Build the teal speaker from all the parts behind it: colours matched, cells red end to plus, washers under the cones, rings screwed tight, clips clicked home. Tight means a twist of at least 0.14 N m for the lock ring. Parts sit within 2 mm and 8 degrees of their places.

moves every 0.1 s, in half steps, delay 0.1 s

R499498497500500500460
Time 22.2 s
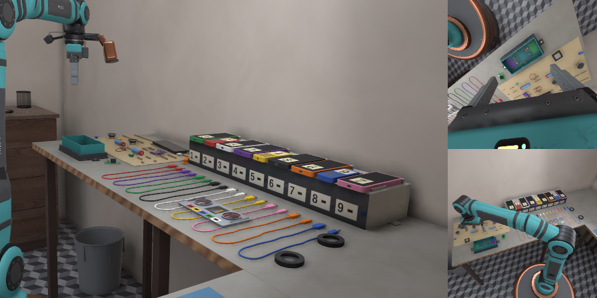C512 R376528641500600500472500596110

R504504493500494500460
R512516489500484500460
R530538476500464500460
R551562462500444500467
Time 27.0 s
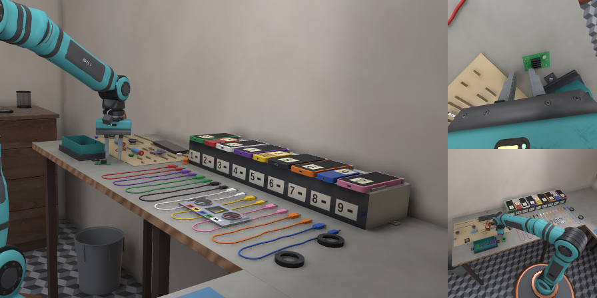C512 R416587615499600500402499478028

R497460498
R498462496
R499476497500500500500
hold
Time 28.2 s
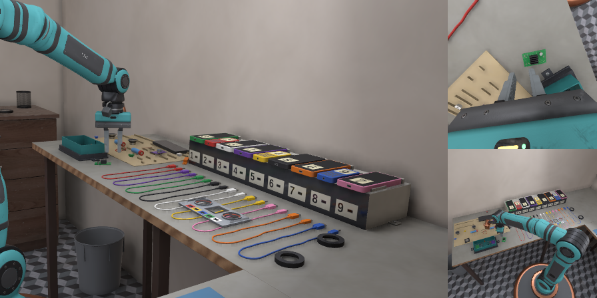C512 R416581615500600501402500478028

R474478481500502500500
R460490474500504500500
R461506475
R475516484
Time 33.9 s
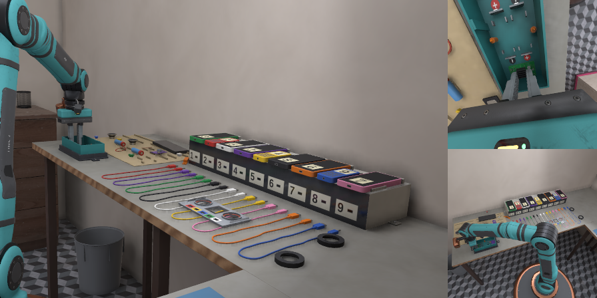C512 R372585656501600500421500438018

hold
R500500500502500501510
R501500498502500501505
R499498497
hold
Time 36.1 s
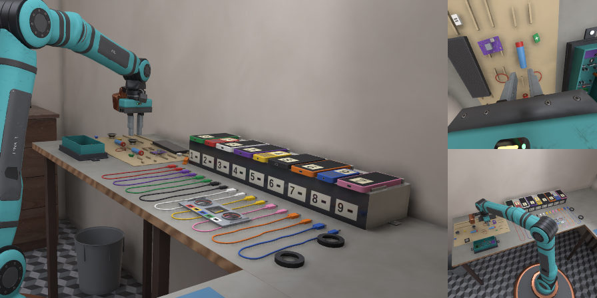C512 R430573654500600500425500434023

R604510494
R569518497
R538524496
R514518497
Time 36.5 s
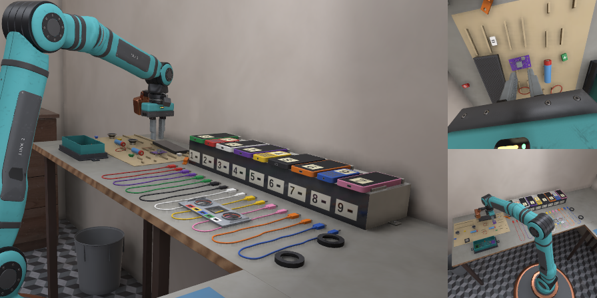C512 R447576653500600500426500433023

R504508498500498500500
hold
hold
hold
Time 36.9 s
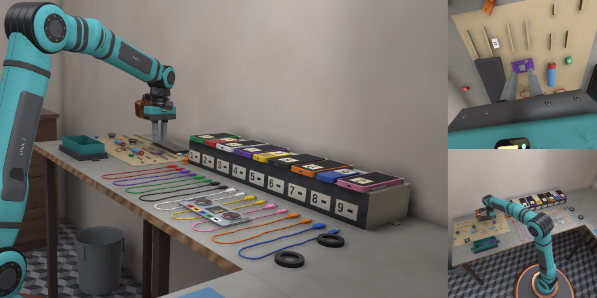C512 R448578653500600500426500433023

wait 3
R499510497
R499524497
R499534497
R499532497
R499522497
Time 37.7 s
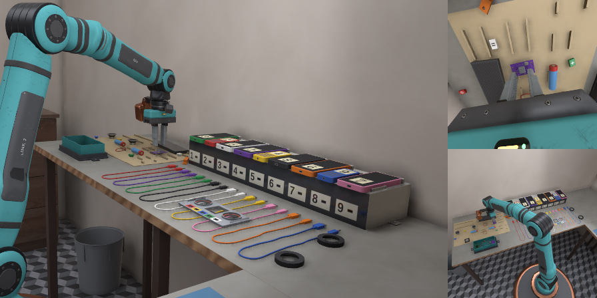C512 R448582653500600500426500433023

R499512497
R498504499
hold
R498498499501500498487
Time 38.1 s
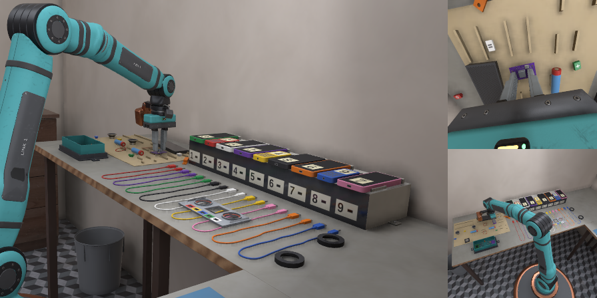C512 R448586653500600500426500433023

hold
hold
R499496497
R499496497500500500496
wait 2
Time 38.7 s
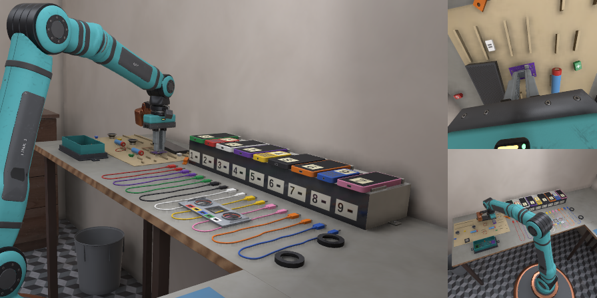C512 R448586653501600500426500433013

R497482498
R490464493
R468444484
R439436470500502500500
R404448457500504500500
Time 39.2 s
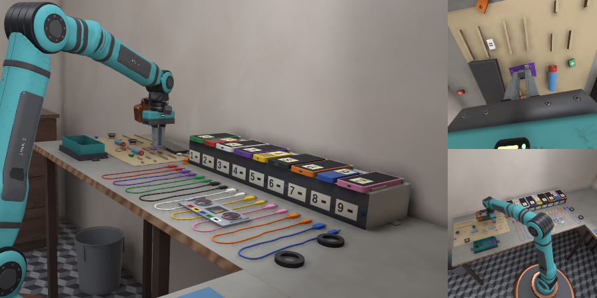C512 R447581652501600500426500433013

R380464446500506500500
R366478439499506502500
R361482436499506502500
R359482434
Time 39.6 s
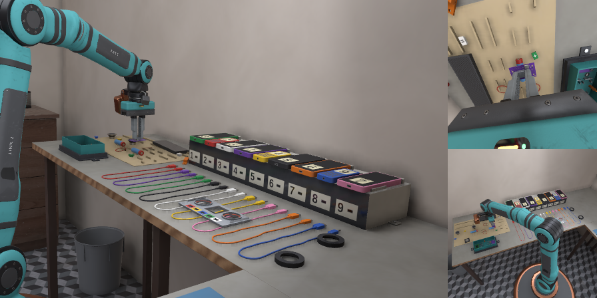C512 R430574645501600500424501434013

R362484437502506501500
R377484444
R396490454500506500500
R428504467
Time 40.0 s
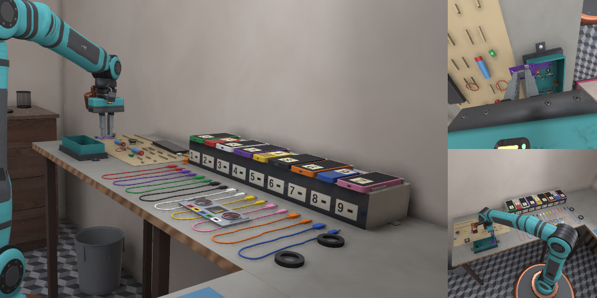C512 R403571632501600500422501437013

R457518482499502502500
R482516491
R493508496
hold
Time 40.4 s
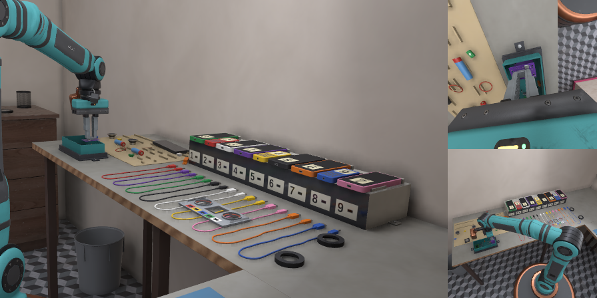C512 R393573628501600500421500439013

hold
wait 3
R499510497
R499526497
R500546500
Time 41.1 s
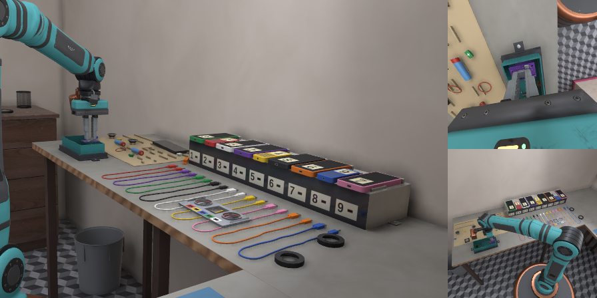C512 R393574628500600500421500439013

R500556500
R499548497
R499532497
R499514497
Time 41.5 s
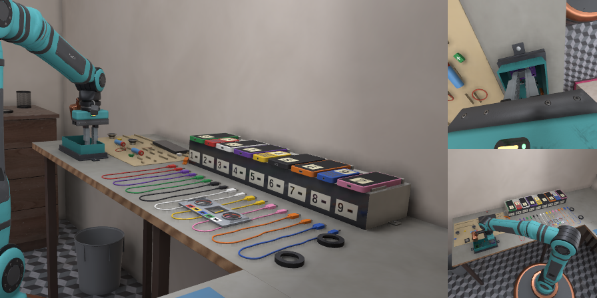C512 R393583628500600500421500439013

hold
hold
R498498499500500500510
R498498499500500500506
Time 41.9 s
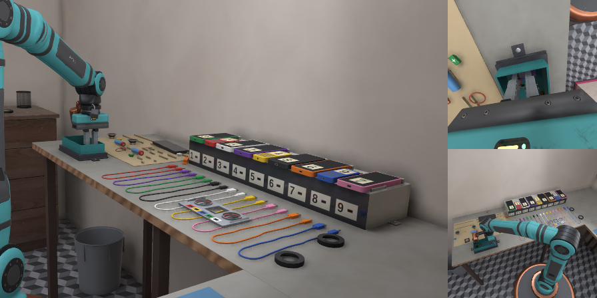C512 R393585628500600500421500439013

hold
hold
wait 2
R499484497
R499468497
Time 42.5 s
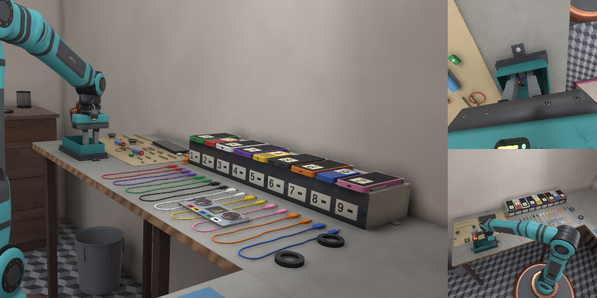C512 R393585628500600500421500439019

R498438499
R499416504500506500500
R505412529500526500500
R512428558500550500540
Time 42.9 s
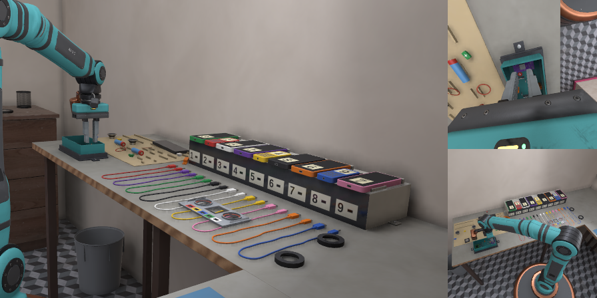C512 R393574629500600500420500440019

R520462587500570500540
R524490602500584500540
R524506609501590498531
R525510612501592498500
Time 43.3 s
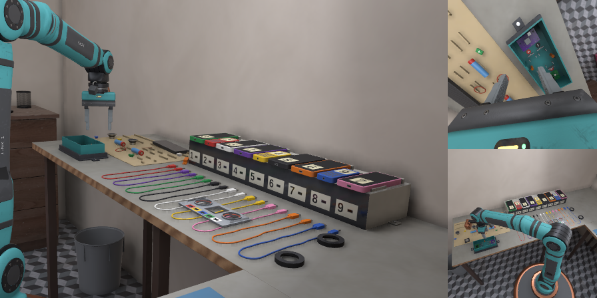C512 R397568645500600499402500480073

R525510612501592498500
R525508612501592498500
R524508609501592498500
R524510606501588498500
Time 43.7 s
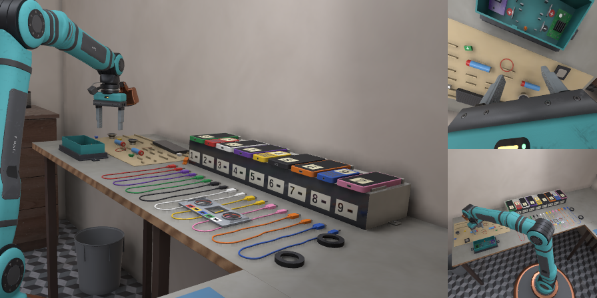C512 R401570663500600499405500531076

R521522592501578498500
R516534577501564498500
R510538547501540498500
R505534522501520498500
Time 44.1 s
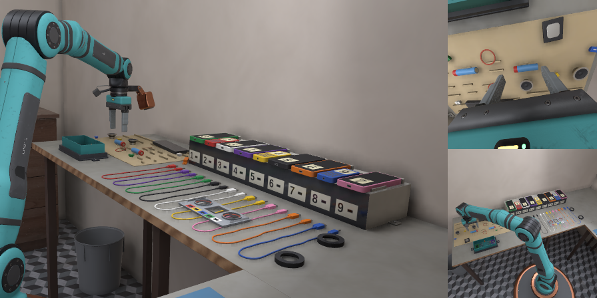C512 R406575682500600499435501576076

R501520503
R498508499
hold
hold
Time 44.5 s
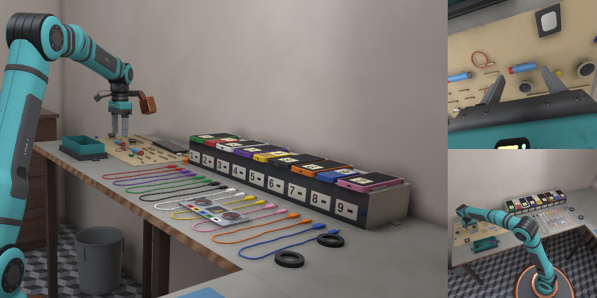C512 R406579684501600499439501579076

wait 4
R499510497502500501500
R501522496
R501534496
R499534497
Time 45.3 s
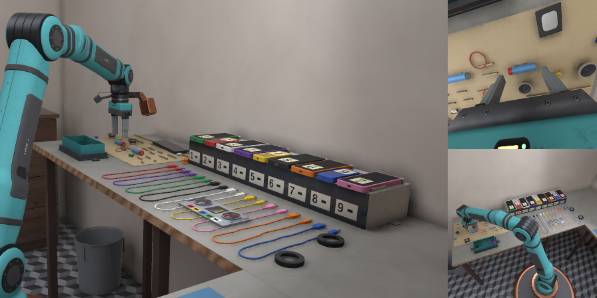C512 R406581684500600500438500579076

R498524499
R499512497
R499502497
hold
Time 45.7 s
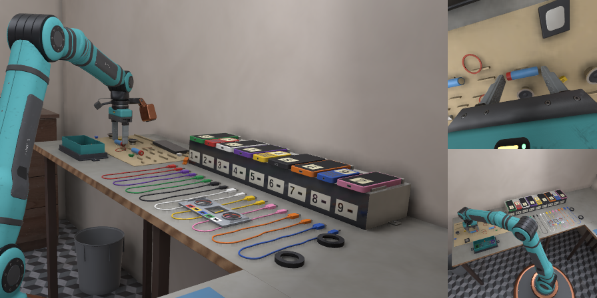C512 R406586684500600500438500579076

hold
R498498499500500500477
hold
hold
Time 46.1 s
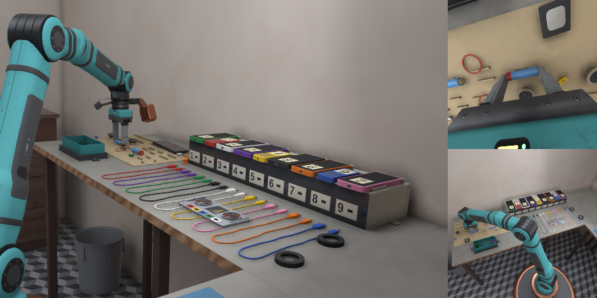C512 R406586684500600500438500579064

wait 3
R498482496
R495466490
R485442469
R471432443
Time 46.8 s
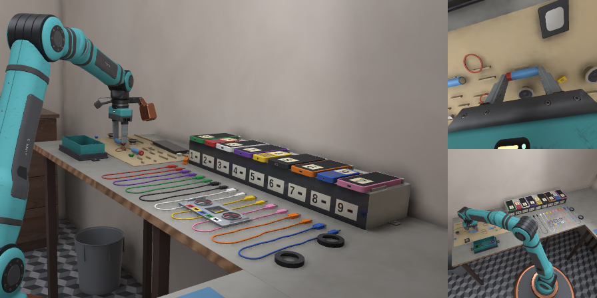C512 R406584683500600500438500579064

R454436410
R441452385
R434466371
R433470368
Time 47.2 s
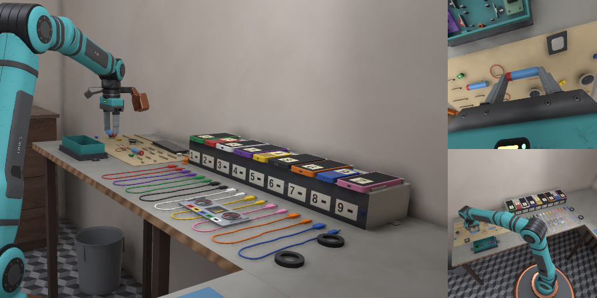C512 R399574670500600500438500579064

R439476381
R450482401
R467500433
R480514461
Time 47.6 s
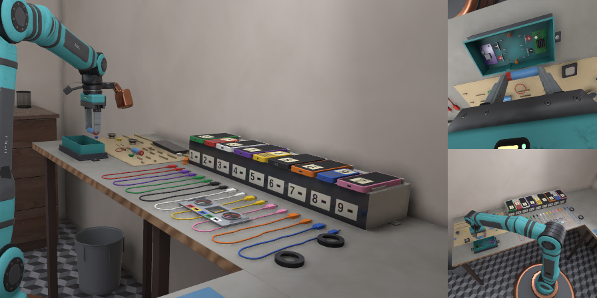C512 R389570650501600500439500579064

R490516482
hold
hold
hold
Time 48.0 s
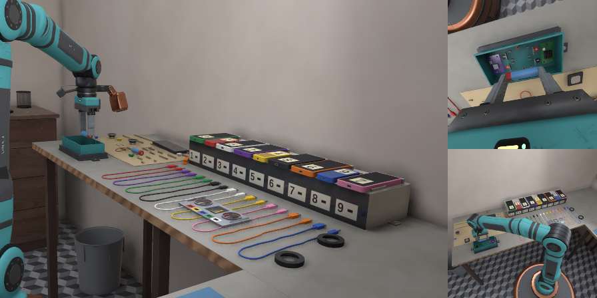C512 R386572643500600500438500579064

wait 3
R498506499502500501500
R498516499
R498534499503500502500
R499544497
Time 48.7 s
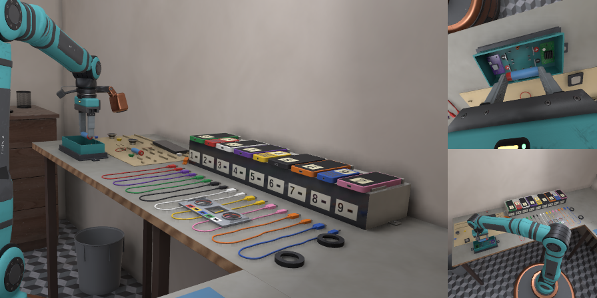C512 R386574643500600500438500579064

R499542497503500502500
R499530497
R498514499
R498506499
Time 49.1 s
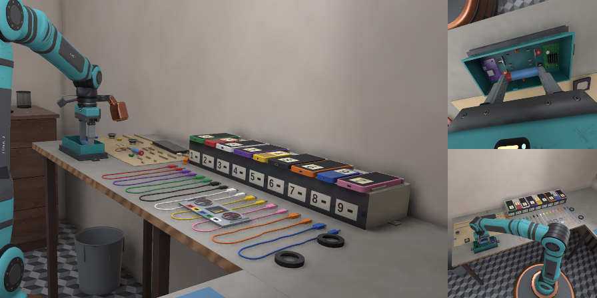C512 R386581643499600502439498579064

R499502497
R501500496
R502498494
R502498494
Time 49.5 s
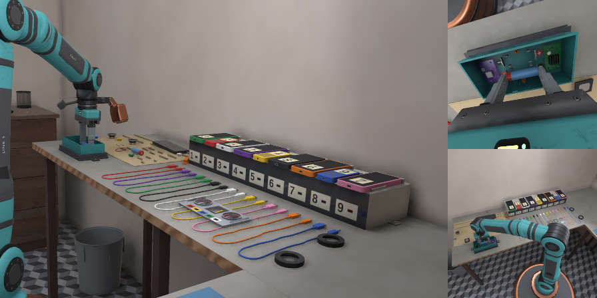C512 R386583643498600502439498579064

R501498496
R499500497497500498500
R498500499
R498500499496500495500
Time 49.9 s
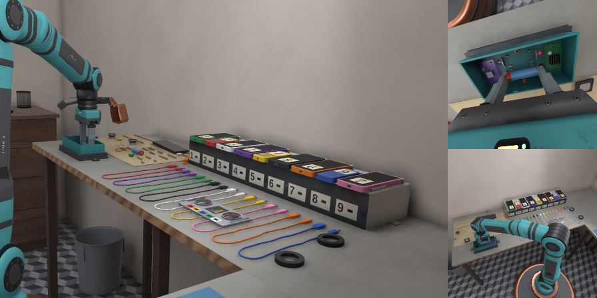C512 R386583643498600502439497579064

hold
R498498499
hold
hold
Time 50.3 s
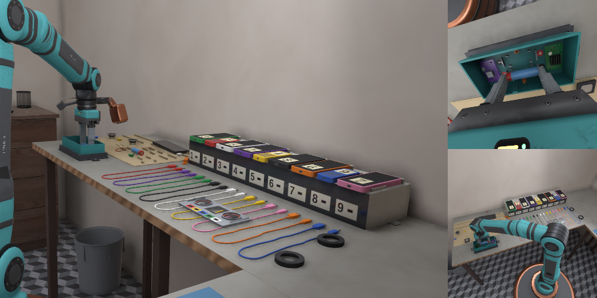C512 R386583643501600500439500579064

hold
R498506499
R498516499
R498522499
R499522497
